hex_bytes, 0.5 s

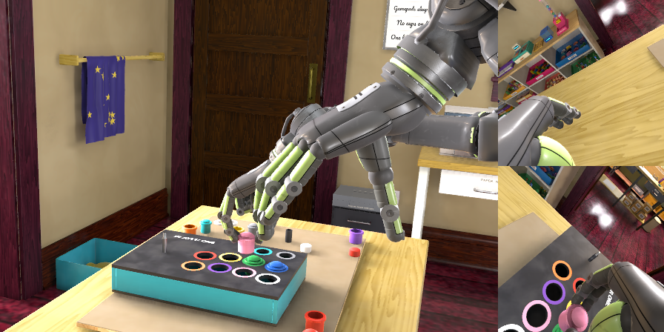R 13 342 943, 1 100 0, -98 1 20, 26, tips 15 26 124, 24 67 125, 6 68 125, -10 43 56, -22 42 51. L 85 168 501, 0 100 0, 100 0 -8, 96, tips 15 12 123, 21 -106 124, 4 -106 125, -13 -107 122, -28 -104 102. Base. Camera 461, 1 23 97, 100 -5 0

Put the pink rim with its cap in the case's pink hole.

98D7B388B7F88027A0E0C8008008008008008008008008008008008008008008007FB7FF802800800800000800800800800800800800800800800800800800800800800800800
